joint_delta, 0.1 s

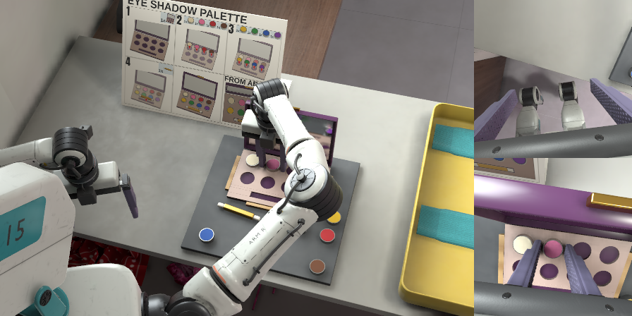R joints -54 124 38 77 -66 75 -145, 500 -462 36, 0 0 -100, -43 -90 0, 41. L joints 104 2 -81 90 -76 99 -89, 367 -66 137, 0 0 -100, 0 -100 0, 128. Torso joints 264. Base. Camera -409 -333 1404, 57 -3 -82, -14 -99 -7

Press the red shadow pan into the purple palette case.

R508500500500501507499500 L500500500501500500500500 B500500500
